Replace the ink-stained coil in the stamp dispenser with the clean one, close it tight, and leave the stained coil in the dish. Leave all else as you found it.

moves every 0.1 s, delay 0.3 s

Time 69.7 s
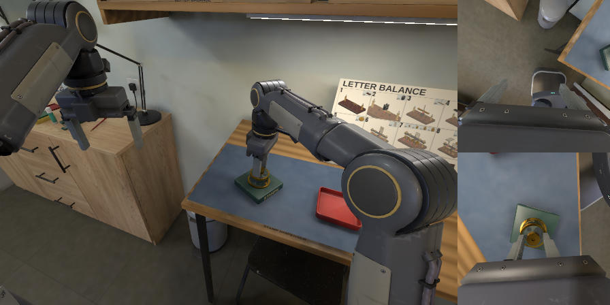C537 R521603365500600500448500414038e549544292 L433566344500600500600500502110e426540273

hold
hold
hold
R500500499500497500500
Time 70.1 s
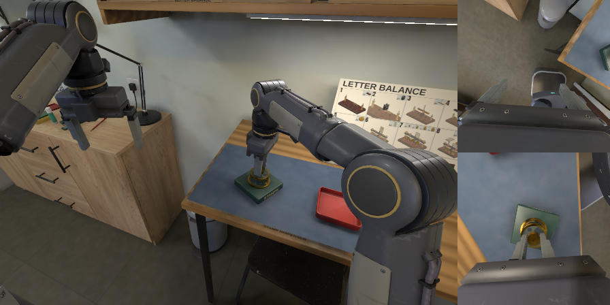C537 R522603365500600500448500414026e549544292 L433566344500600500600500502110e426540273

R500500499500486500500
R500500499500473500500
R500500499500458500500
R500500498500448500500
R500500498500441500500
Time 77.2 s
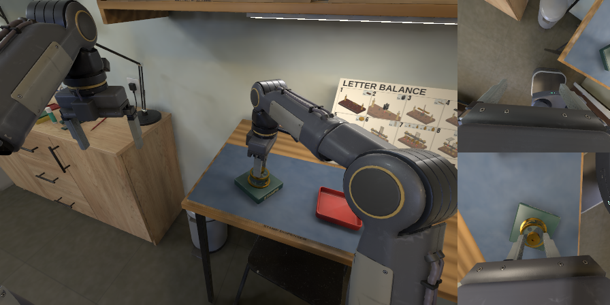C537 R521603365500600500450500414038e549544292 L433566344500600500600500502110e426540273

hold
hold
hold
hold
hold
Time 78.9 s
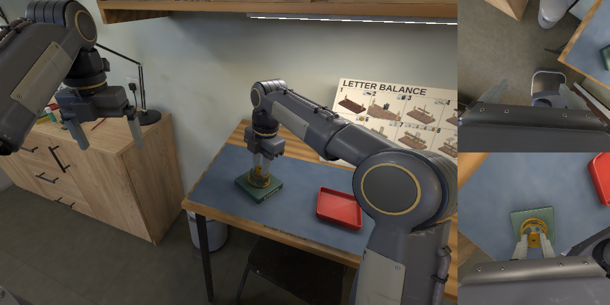C537 R522603365500600500574500433025e555546294 L433566344500600500600500502110e426540273

R500499498500439500500
R500499498500439500500e510506508
R500499498500441500500
R500499498500440500500
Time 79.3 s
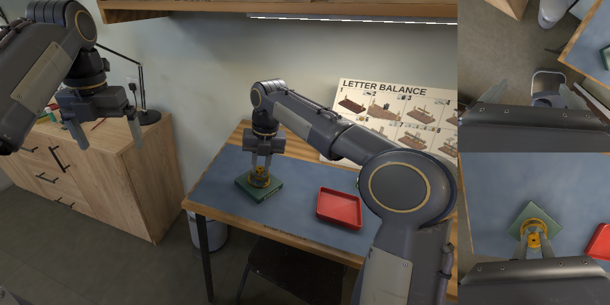C537 R522603365500600500600500499025e557547295 L433566344500600500600500502110e426540273

R500499498500439500500
R500499498500439500500
R500499499500439500500
R500499499500440500500
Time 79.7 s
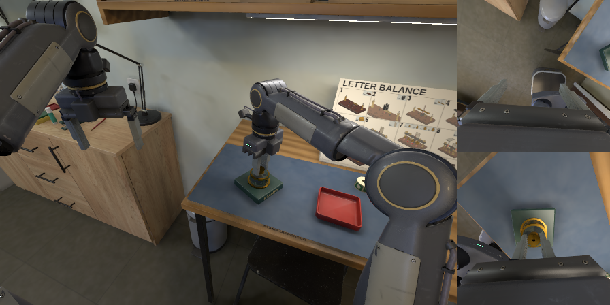C537 R522603365500600500568500573025e561549298 L433566344500600500600500502110e426540273

R500499499500439500500
R500499498500440500500
R500499498500440500500
R500499498500441500500e508509508
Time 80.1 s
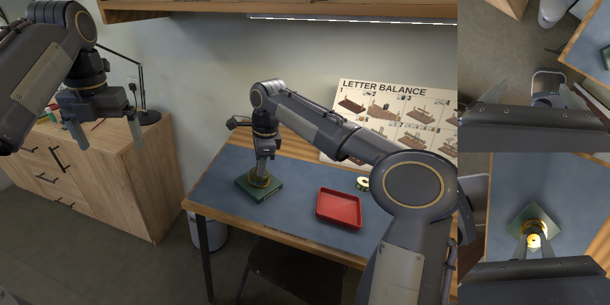C537 R522603365500600500490500600025e564552300 L433566344500600500600500502110e426540273

R500499498500441500500
R500499499500441500500
R500499499500446500500
R500499499500456500500
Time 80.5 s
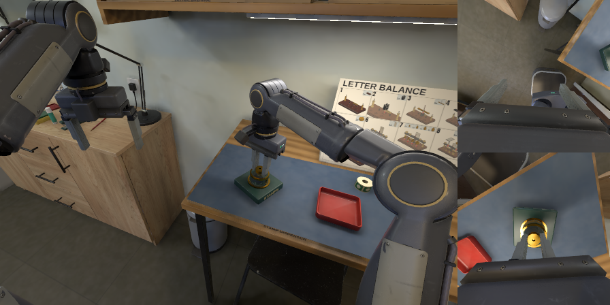C537 R522603365500600500419500559025e567554302 L433566344500600500600500502110e426540273

R500499498500470500500
R500499498500486500500
hold
hold
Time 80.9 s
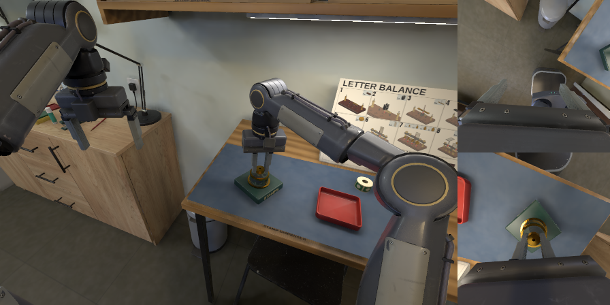C537 R521603365500600500402500483025e569557304 L433566344500600500600500502110e426540273

R500499499500500500513
hold
hold
hold
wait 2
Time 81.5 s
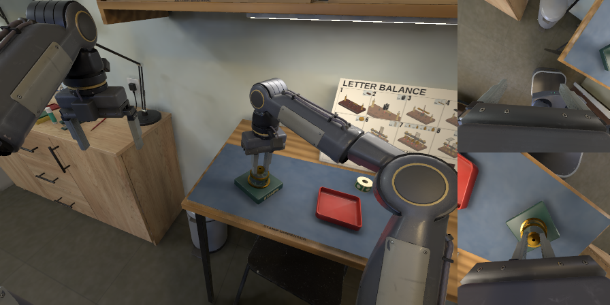C537 R522603365500600500403500475025e569557304 L433566344500600500600500502110e426540273

R500499499500502500500
R500499499500513500500
R500499499500527500500
R501500499500543500500
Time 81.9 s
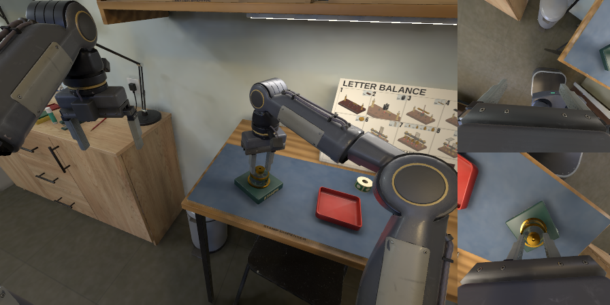C537 R521603365500600500403500476038e569557304 L433566344500600500600500502110e426540273

R500500499500554500500
R501499499500558500500
R500498499501558500500e496495496
R500499499501559500500
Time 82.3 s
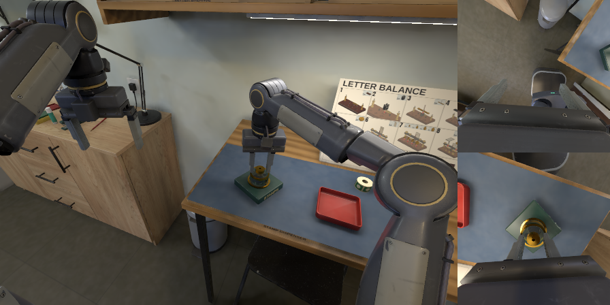C537 R521603365500600500400500510038e568556303 L433566344500600500600500502110e426540273

R500500499500559500500
R500500499500560500500
R501499499500561500500
R500499499500560500500
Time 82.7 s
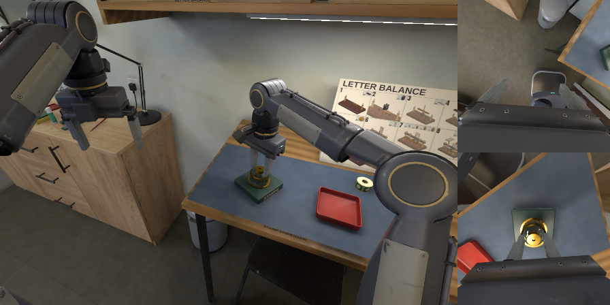C537 R521603365500600501439500579038e566553301 L433566344500600500600500502110e426540273

R500499499500560500500
R500499499500560500500
R501499499500559500500
R501499499500559500500
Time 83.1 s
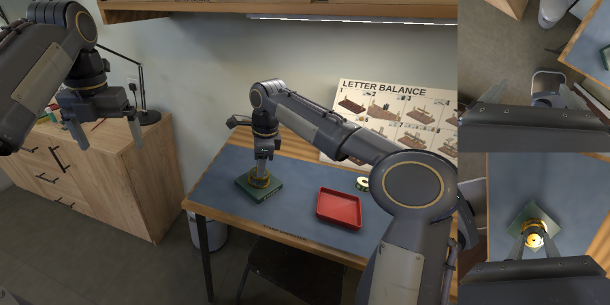C537 R522603365500600500518500598038e563551299 L433566344500600500600500502110e426540273

R500499499500560500500
R500499499501560500500
R500499499501559500500e495497497
R500500498500560500500
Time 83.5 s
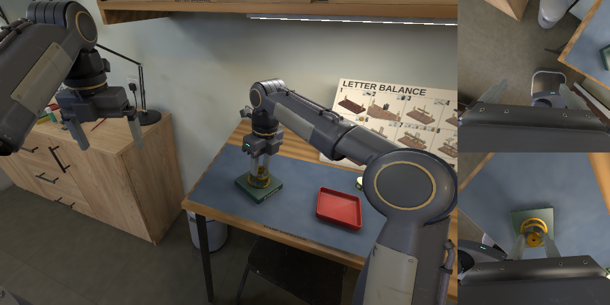C537 R522603365500600499585500552038e559549297 L433566344500600500600500502110e426540273

R501500499500559500500
R500500499500559500500
R500499499500558500500
R500499499500560500500
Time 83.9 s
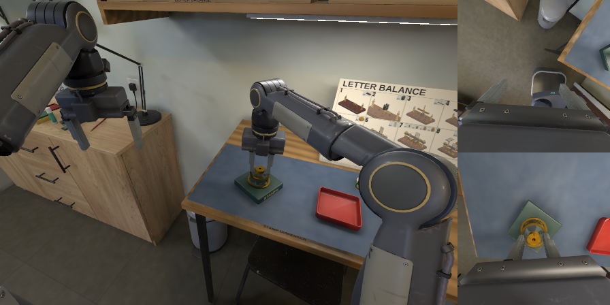C537 R522603365500600500596500471038e557547295 L433566344500600500600500502110e426540273

R500499499500559500500
R500499499501559500500
R500499499501557500500
R501499499500550500500
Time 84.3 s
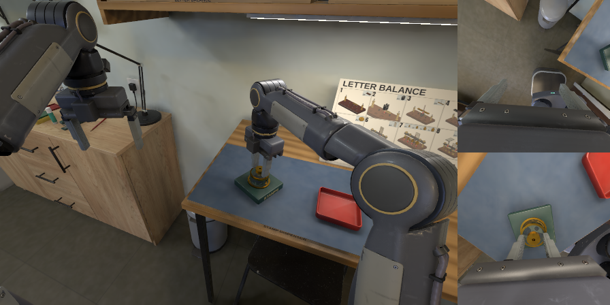C537 R521603365500600499542499409038e553546294 L433566344500600500600500502110e426540273

R501500499500538500500
R501500499500522500500
hold
hold
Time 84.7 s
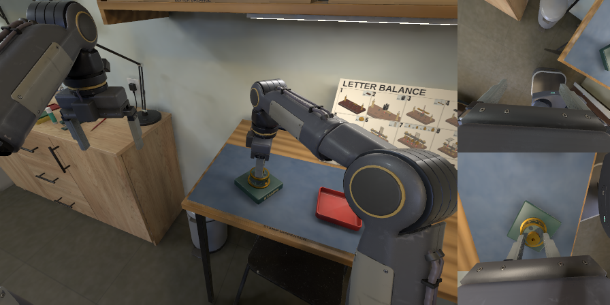C537 R521603365500600500466500406038e549544292 L433566344500600500600500502110e426540273

R500499499500500500481
hold
hold
hold
hold
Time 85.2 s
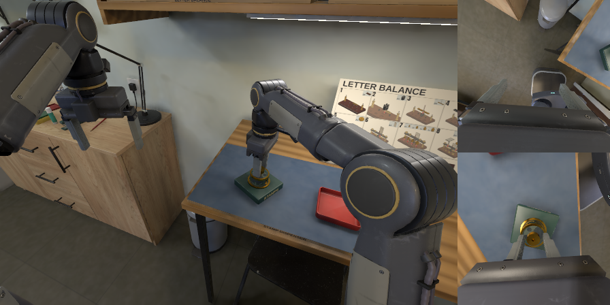C537 R521603365500600500448500414038e548544292 L433566344500600500600500502110e426540273

hold
R500500499500497500500
R500500499500486500500
R500500499500473500500
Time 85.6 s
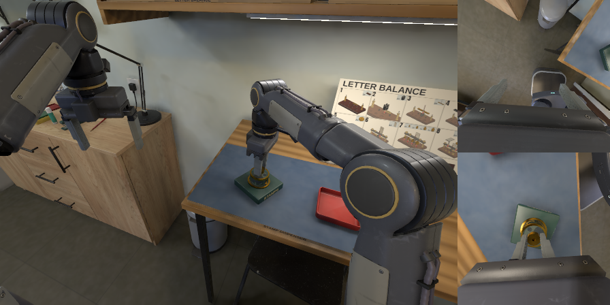C537 R522603365500600500448500414026e548544292 L433566344500600500600500502110e426540273

R500500499500458501500
R500500499500447500500
R500500498500442500500
R500500498500441500500e512505506
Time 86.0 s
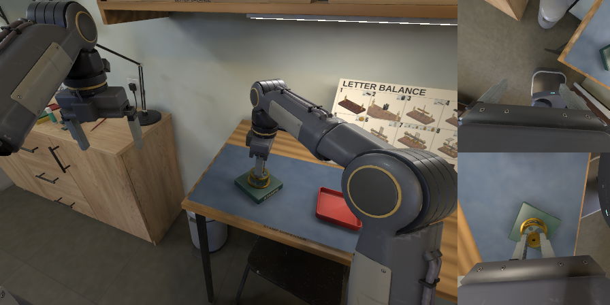C537 R522603366500600500481500402025e550545292 L433566344500600500600500502110e426540273

R500500498500441500500
R500500498500441500500
R500500498500440500500
R500500498499440500500
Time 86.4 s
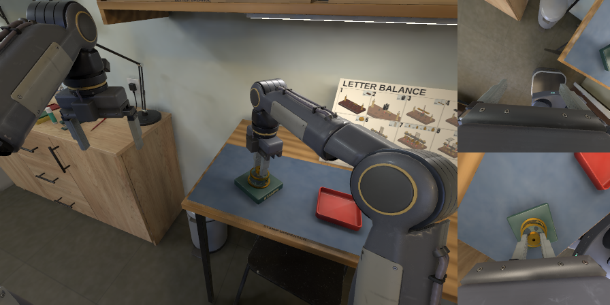C537 R522603365500600500558500419025e554546294 L433566344500600500600500502110e426540273

R500500498499441500500
R500500498500440500500
R500500498500440500500
R500500498499441500500
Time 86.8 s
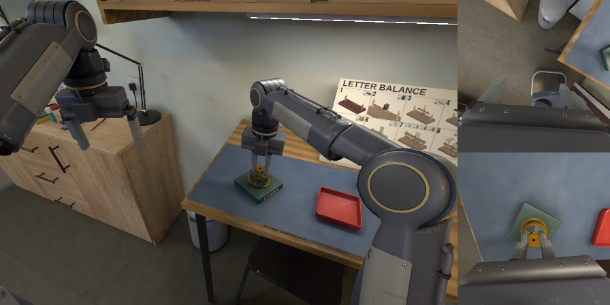C537 R522603365500600500598500479025e557547295 L433566344500600500600500502110e426540273

R500500498499441500500
R500500498500440500500
R500500498500441500500
R500500499500440500500
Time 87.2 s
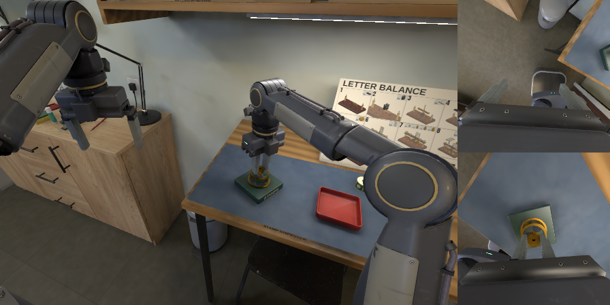C537 R522603365500600500581500559025e560549297 L433566344500600500600500502110e426540273

R500500499500441500500e509508508
R500500499500440500500
R500499499500440500500
R500499499500440500500
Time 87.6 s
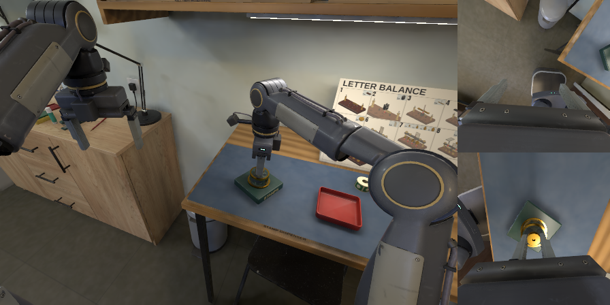C537 R522603365500600500511500599025e562550299 L433566344500600500600500502110e426540273

R500499499500441500500
R500498499500440500500
R500498499500441500500
R500498499500443500500
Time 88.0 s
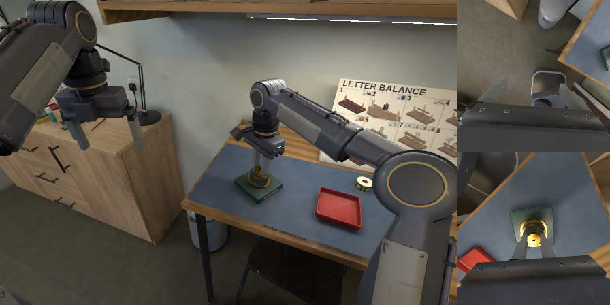C537 R521603365500600500433500574025e566553301 L433566344500600500600500502110e426540273

R500498499500450500500
R500497499500462500500
R500497499501479500500
hold
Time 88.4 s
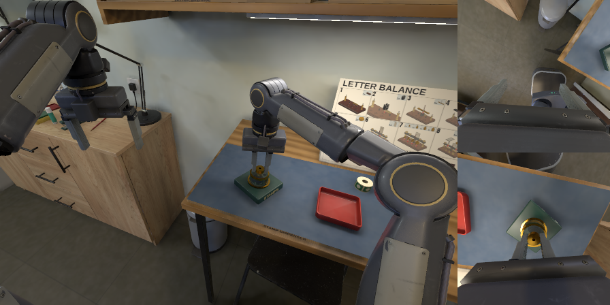C537 R521603365500600500400500502025e568556303 L433566344500600500600500502110e426540273

R500497499500499500500
hold
hold
R500499499
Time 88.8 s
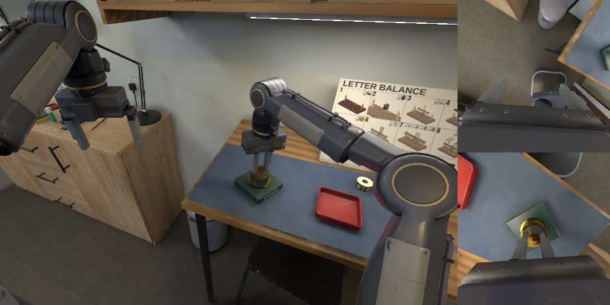C537 R522602365500600500403500476025e569557304 L433566344500600500600500502110e426540273

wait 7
R500499499500500500513
hold
hold
hold
hold
hold
hold
R500499499500508500500
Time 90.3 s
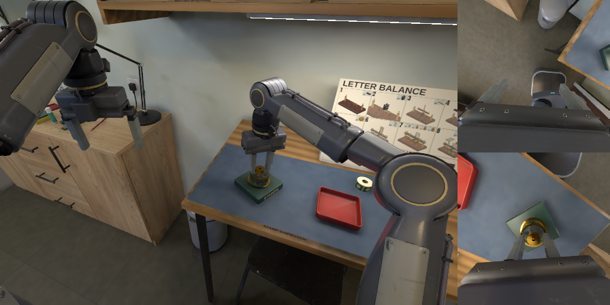C537 R521602365500600500403500476038e569557304 L433566344500600500600500502110e426540273

R500499499500521500500
R500498499501536500500
R501499499501549500500
R501499498500557500500
R500500499500560500500
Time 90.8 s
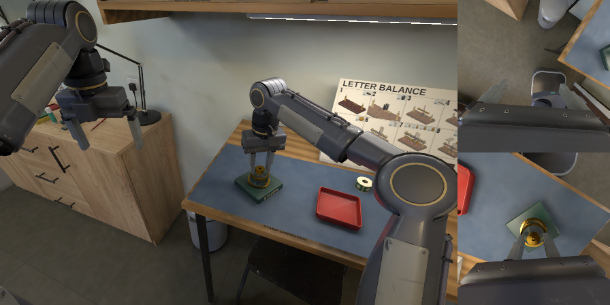C537 R521602365500600500401500488038e568556304 L433566344500600500600500502110e426540273

R500500499500559500500
R500500499500560500500
R501499499500560500500
R500499499500560500500
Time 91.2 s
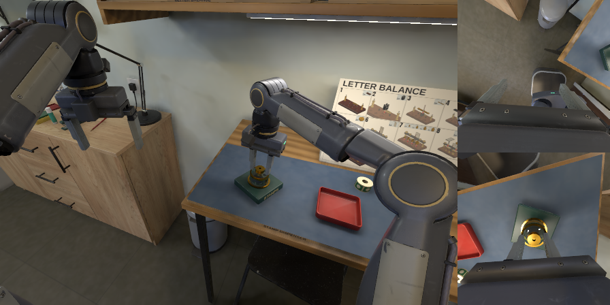C537 R522602365500600500419500559038e566553301 L433566344500600500600500502110e426540273

R500500499500558500500
R500500499500559500500e495497498
R500499499500559500500
R500499499500560500500
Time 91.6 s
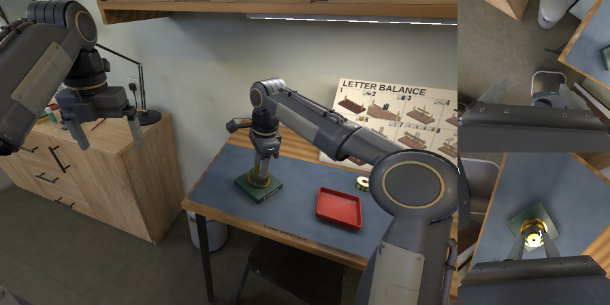C537 R521602365500600500490500599038e563551299 L433566344500600500600500502110e426540273

R500499499500559500500
R501499499500560500500
R501499499500560500500
R500499499500559500500
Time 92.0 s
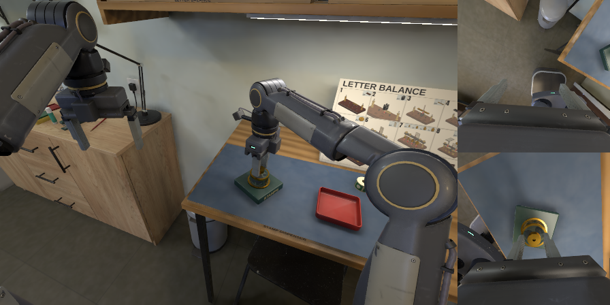C537 R521603365500600500567500574038e560549298 L433566344500600500600500502110e426540273

R500500499500559500500
R500500499500560500500
R500499499500560500500
R500499499500560500500
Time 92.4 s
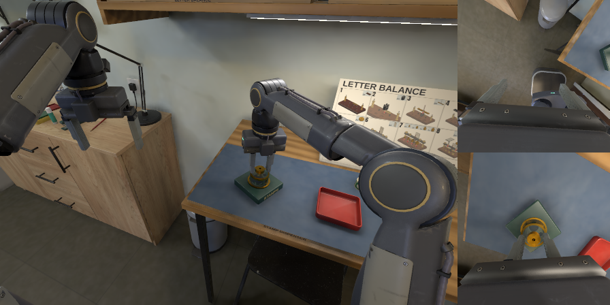C537 R521603365500600499600500500038e557547296 L433566344500600500600500502110e426540273

R501499499500559500500
R501500499500560500500
R500499499500559500500
R500499499500559500500e493499498
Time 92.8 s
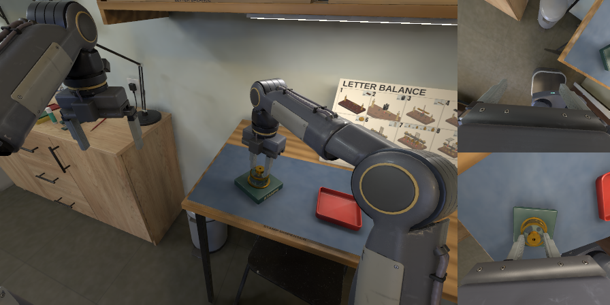C537 R521603365500600499567500426038e553546294 L433566344500600500600500502110e426540273

R500499499500554500500
R501500499500544500500
R500500499501528500500
hold
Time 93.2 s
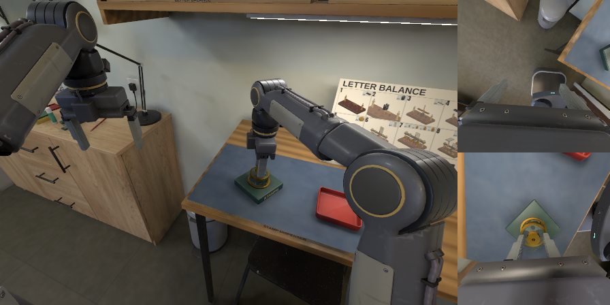C537 R521603365500600499490499401038e550545292 L433566344500600500600500502110e426540273

R500499499500503500500
R501499499500500500481
hold
hold
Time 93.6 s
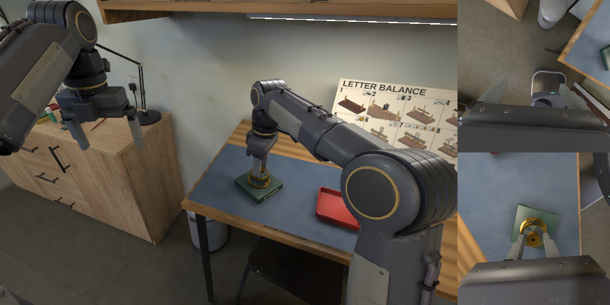C537 R521603365500600500449500414038e548544291 L433566344500600500600500502110e426540273

hold
hold
hold
hold
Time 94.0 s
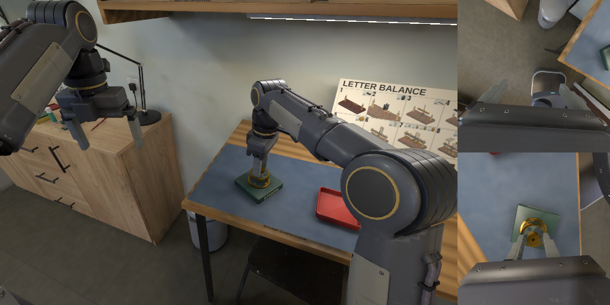C537 R522603365500600500448500414038e548544291 L433566344500600500600500502110e426540273

R500499499500486500500
R500499499500466500500
R500499499500450500500
R500499498500443500500
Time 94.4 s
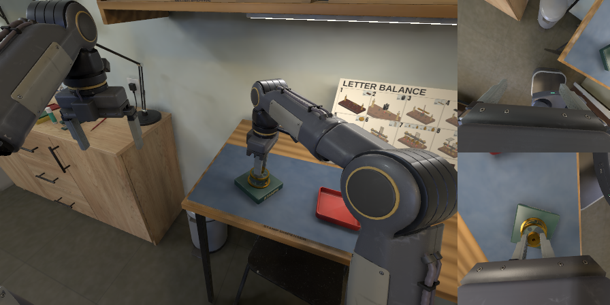C537 R522603365500600501448500414025e548544291 L433566344500600500600500502110e426540273

R500499498500441500500
R500499498500440500500
R500499498500441500500
R500499498500441500500
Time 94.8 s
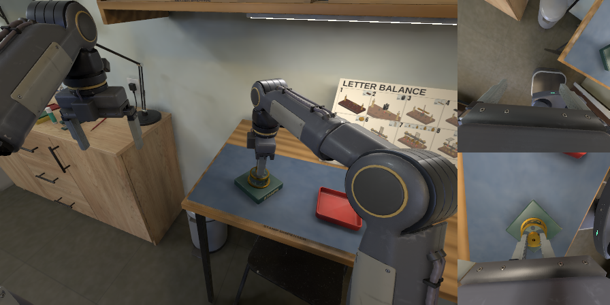C537 R522603365500600500506500400025e551545292 L433566344500600500600500502110e426540273

R500499498500440500500
R500499498500439500500
R500499498500440500500
R500499498500440500500e510506507
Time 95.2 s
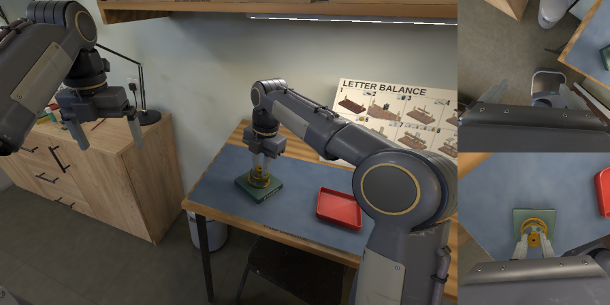C537 R522603365500600500578500437025e554546294 L433566344500600500600500502110e426540273

R500499498500441500500
R500499498500441500500
R500499498500441500500
R500499498500440500500
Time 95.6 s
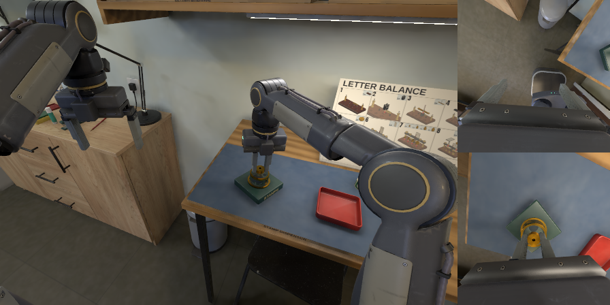C537 R522602365500600500599500517025e558548296 L433566344500600500600500502110e426540273

R500499498500440500500
R500499498500441500500
R500499499500439500500
R500499499500441500500
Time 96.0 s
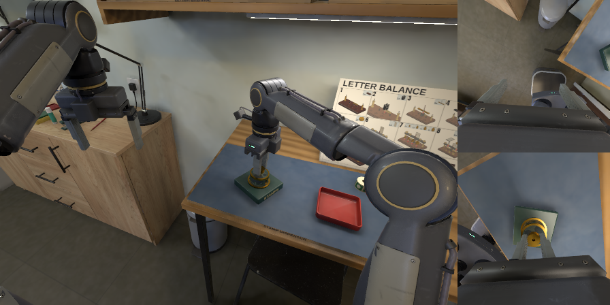C537 R522602365500600500553500585025e561549298 L433566344500600500600500502110e426540273

R500499499500441500500
R500498499500440500500
R500498499500441500500e509508507
R500498499500440500500
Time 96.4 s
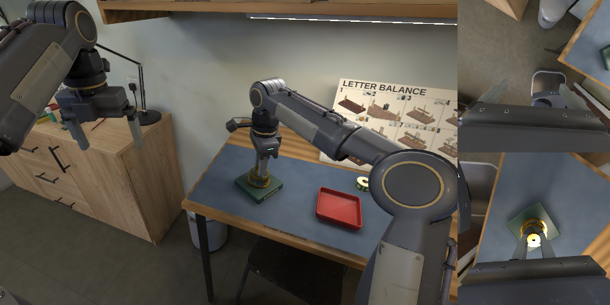C537 R522602365500600500474500596025e563551300 L433566344500600500600500502110e426540273

R500498499500441500500
R500497498500445500500
R500499499500459500500
R500499499500480501500
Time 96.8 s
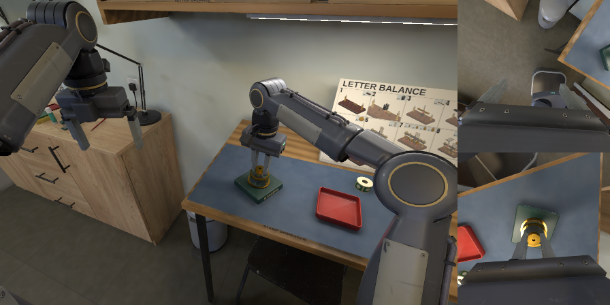C537 R522602365500600500410500544025e567554302 L433566344500600500600500502110e426540273

hold
R500499499500500500500
hold
hold
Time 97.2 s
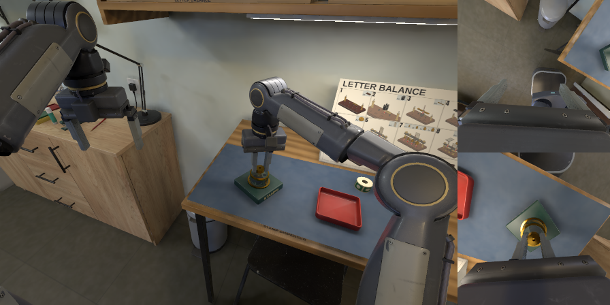C537 R521602365500600500401500488025e568556304 L433566344500600500600500502110e426540273

R500498499
R500495499
R500492499500504500500
R500489499500512500500
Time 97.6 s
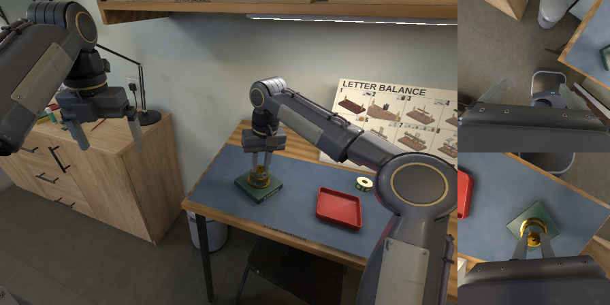C537 R521602365500600500401500488025e568556304 L433566344500600500600500502110e426540273

R499491497500517500500
R497495495500518500500
R493498491500519500500
R488499486500519500500
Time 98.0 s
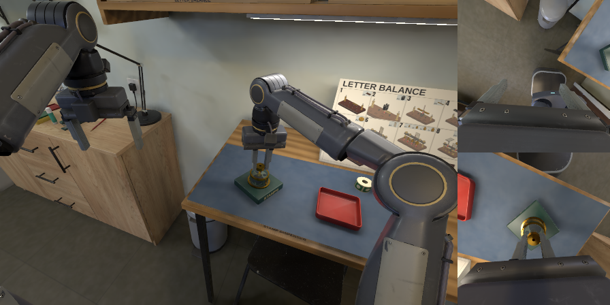C537 R521599365500600500400500496025e567556303 L433566344500600500600500502110e426540273

R484499482500519500500
R482499480500518500500
R481499479500519500500
R481499479500519500500
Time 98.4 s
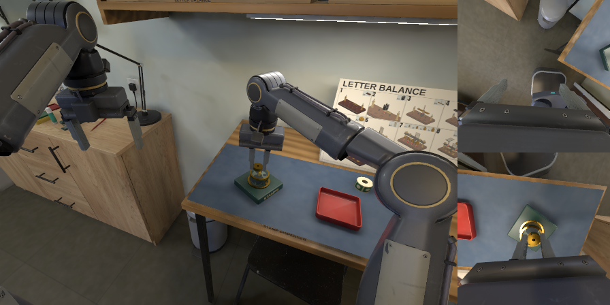C537 R518598362500600500402500522025e566553301 L433566344500600500600500502110e426540273

R483503480500518500500
R483510481500519500500
R486519485500519500500
R490527489500519501500
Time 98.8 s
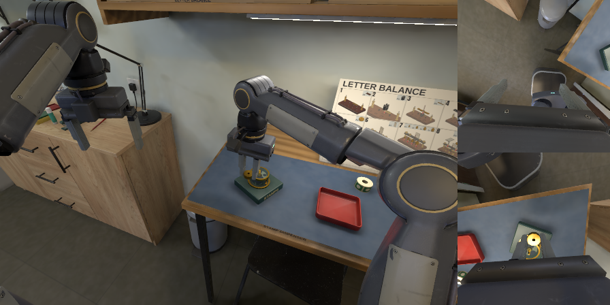C537 R510598353500600500413500550025e563549297 L433566344500600500600500502110e426540273

R495530494500518501500
R499528497500518500500e502503503
R500522499500514500500e502504504
R501518499
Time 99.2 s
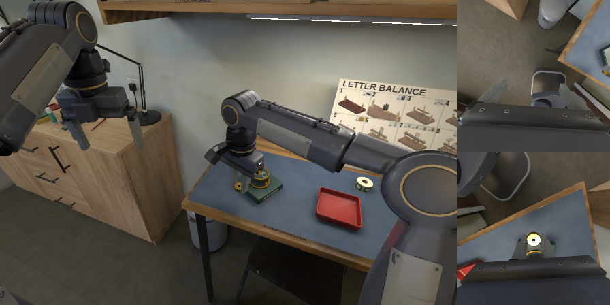C537 R505606348500600500427500569025e563548296 L433566344500600500600500502110e426540273

R501512499
R501508499500500500519
R500504500
hold
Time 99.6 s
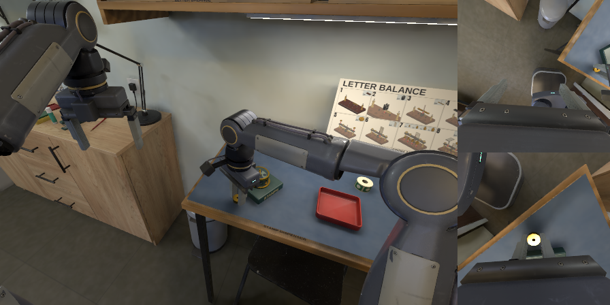C537 R505616348500600500442500581025e563549297 L433566344500600500600500502110e426540273

hold
hold
hold
hold
